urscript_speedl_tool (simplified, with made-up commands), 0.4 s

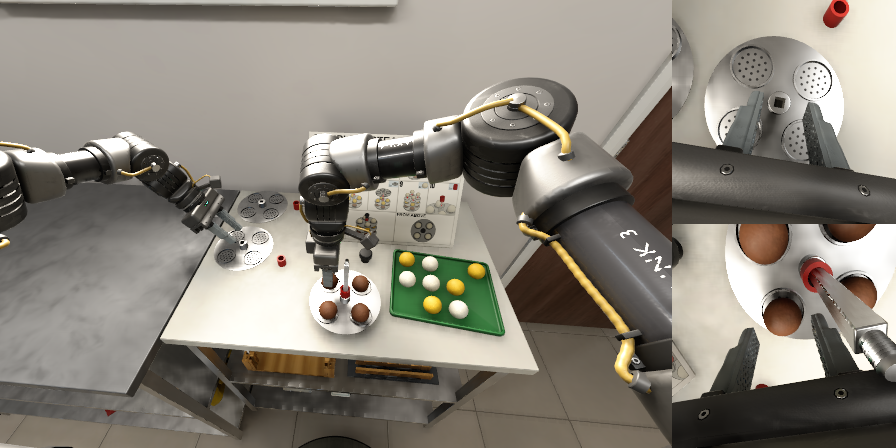R -15 504 358, 0 100 0, -8 0 -100, 50. L -278 522 497, 57 82 -5, -9 -1 -100, 38. Base. Camera 584, 0 70 71, 100 0 0

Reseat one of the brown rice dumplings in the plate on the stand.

right: speedl(in_tool([-0.001, -0.005, 0.057, 0.02, 0.00, 0.00]), a=5)
right: rq_move(140)
left: speedl(in_tool([0.003, -0.001, -0.001, 0.00, 0.00, 0.00]), a=5)
left: rq_move(166)
set_base([0.000, 0.000, 0.000])
